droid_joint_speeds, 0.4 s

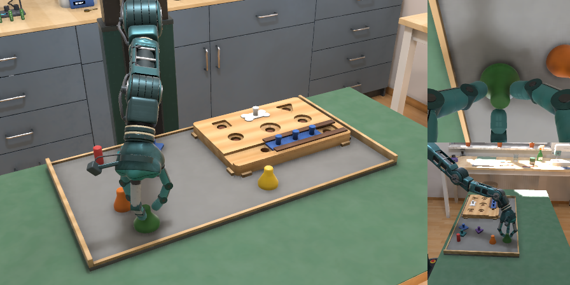R joints 13 47 34 -13 -43 -160, 657 -154 60, 0 0 -100, -89 45 0, 29, tips 0 -23 152, 20 11 152, -19 11 152. Torso joints 757. Base. Camera 1495 -284 699, -82 28 -50, 33 94 -2

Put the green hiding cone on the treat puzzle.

[0.00, 0.01, -0.05, -0.01, 0.04, 0.02, 0.82, 0.000, 0.006, 0.000, -0.005, -0.003, 0.001, 0.005, -0.003, 0.000, 0.000, 0.000, 0.000, 0.000]
